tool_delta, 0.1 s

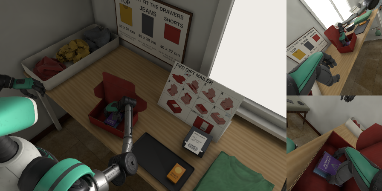R -169 1042 727, -1 100 0, -88 -1 48, 64, tips 15 6 124, 24 85 126, 7 85 126, -10 43 56, -22 41 51. L -568 898 773, 33 94 7, -92 34 -18, 30, tips 15 -24 124, 21 -69 125, 4 -69 125, -12 -70 122, -27 -72 109. Base. Camera 1854, 1 76 65, 100 -1 0

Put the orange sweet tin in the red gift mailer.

R500500500500500500503t500498500i500502500m500502500r500499505l501499504 L500500500500500500501t500499500i500500500m500500499r500500500l500500499
